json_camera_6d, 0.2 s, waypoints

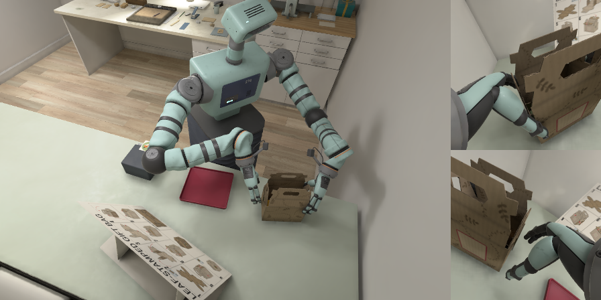R 118 149 892, 35 63 69, -7 75 -65, 69, tips 13 -2 105, 18 79 105, 3 79 105. L 274 172 873, -51 55 66, 4 -76 65, 81, tips 11 12 102, 17 -91 103, 3 -88 105. Base. Camera 872, 2 -65 -76
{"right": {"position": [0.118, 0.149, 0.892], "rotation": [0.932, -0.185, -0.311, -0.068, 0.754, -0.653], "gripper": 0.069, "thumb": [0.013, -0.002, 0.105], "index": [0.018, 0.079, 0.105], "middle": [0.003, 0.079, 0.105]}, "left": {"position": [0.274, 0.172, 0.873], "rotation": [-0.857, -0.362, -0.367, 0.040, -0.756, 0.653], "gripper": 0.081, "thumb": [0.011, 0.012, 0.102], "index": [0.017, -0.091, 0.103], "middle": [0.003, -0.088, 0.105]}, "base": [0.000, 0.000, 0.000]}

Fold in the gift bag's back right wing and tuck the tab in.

{"right": {"position": [0.112, 0.132, 0.871], "rotation": [0.934, -0.181, -0.309, -0.069, 0.756, -0.651], "gripper": 0.049, "thumb": [0.013, 0.008, 0.105], "index": [0.018, 0.067, 0.105], "middle": [0.003, 0.067, 0.105]}, "left": {"position": [0.274, 0.172, 0.873], "rotation": [-0.857, -0.362, -0.367, 0.038, -0.755, 0.655], "gripper": 0.081, "thumb": [0.013, 0.023, 0.096], "index": [0.018, -0.104, 0.094], "middle": [0.003, -0.100, 0.098]}, "base": [0.000, 0.000, 0.000]}
